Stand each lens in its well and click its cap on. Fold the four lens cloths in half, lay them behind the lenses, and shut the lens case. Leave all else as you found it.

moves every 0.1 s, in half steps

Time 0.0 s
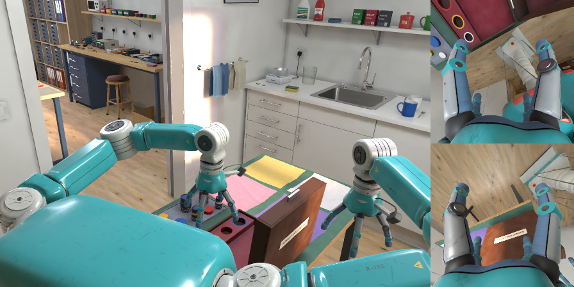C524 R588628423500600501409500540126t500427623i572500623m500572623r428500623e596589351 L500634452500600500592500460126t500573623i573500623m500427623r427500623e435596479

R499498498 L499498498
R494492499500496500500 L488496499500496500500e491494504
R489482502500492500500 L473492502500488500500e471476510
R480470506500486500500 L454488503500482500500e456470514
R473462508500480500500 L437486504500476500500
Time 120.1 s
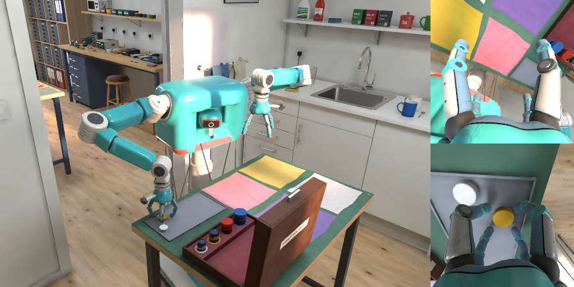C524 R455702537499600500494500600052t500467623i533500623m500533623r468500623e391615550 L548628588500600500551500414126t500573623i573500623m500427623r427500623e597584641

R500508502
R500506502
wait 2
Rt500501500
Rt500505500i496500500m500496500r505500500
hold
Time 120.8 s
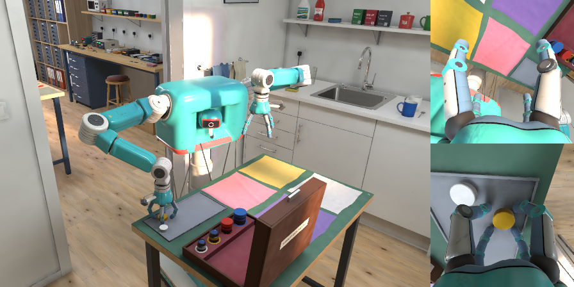C524 R455703537499600500494500600050t500469623i532500623m500532623r468500623e391616550 L548628588500600500551500414126t500573623i573500623m500427623r427500623e597584641

Rt500505500i496500500m500496500
Rt500505500i496500500m500496500r505500500
Rt500505500i496500500m500496500r505500500
Rt500505500i496500500m500496500
Rt500505500i496500500m500496500r505500500
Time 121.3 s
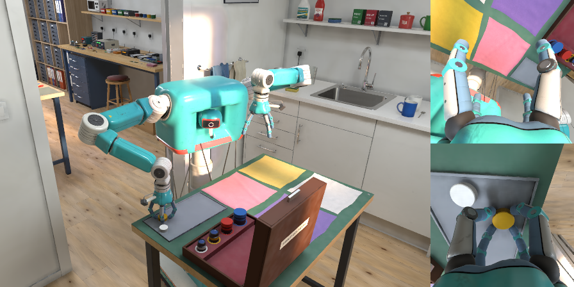C524 R455703537499600500494500600037t500476623i526500623m500527623r476500623e391616550 L548628588500600500551500414126t500573623i573500623m500427623r427500623e597584641

Rt500505500i496500500m500496500r505500500
Rt500499500i501500500m500501500r502500500
Rt500511495i485500494m500484494r515500494
Rt500520489i472500485m500471485r527500484
Rt500523486i468500481m500468481r531500480
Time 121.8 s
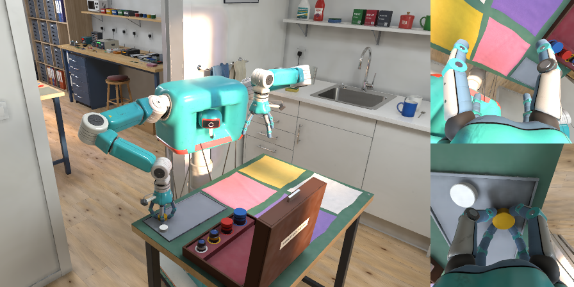C524 R455703537499600500494500600032t500479623i524500622m500525623r479500623e391616550 L548628588500600500551500414126t500573623i573500623m500427623r427500623e597584641

Rt500522487i469500482
Ri469500482m500468481
Ri468500481
Rt500522487m500467480r530500480
Ri467500480r531500480
Rt500523487m500466479
Rt500523486i466500479m500466478r532500479
Rt500524486i466500478m500465478r532500478
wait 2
R498482501
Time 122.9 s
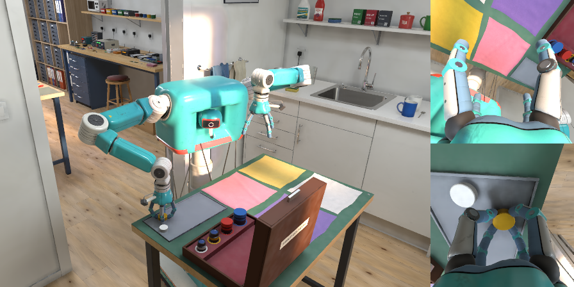C524 R455703537499600500494500600030t500480622i523500622m500524622r479500622e391616550 L548628588500600500551500414126t500573623i573500623m500427623r427500623e597584641

R500464500
R505452497
R512448491e504474499
R527450480
R544454469
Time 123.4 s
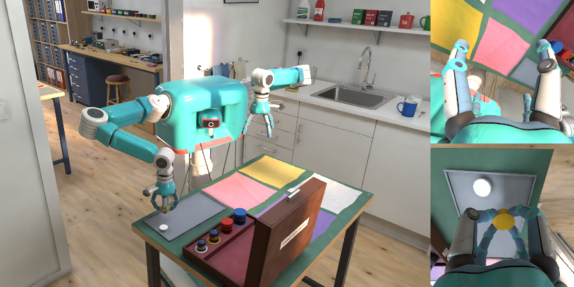C524 R459690534499600500494500600030t500480622i523500622m500524622r479500622e392611549 L548628588500600500551500414126t500573623i573500623m500427623r427500623e597584641

R554462461
R557468458
R555476460
R552484461
R552488461
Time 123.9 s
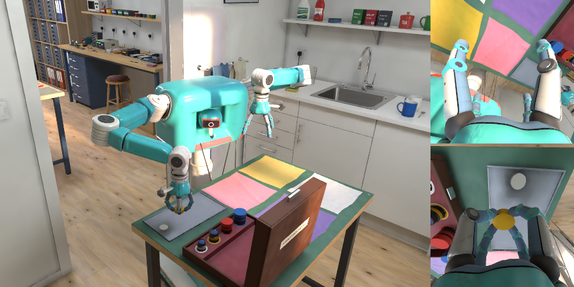C524 R474684523499600500494500600030t500480622i523500622m500524622r479500622e404614542 L548628588500600500551500414126t500573623i573500623m500427623r427500623e597584641

R552488461
R554490461
R555490460t500523486i466501478m501465477r532501478
R555492460
R555492460
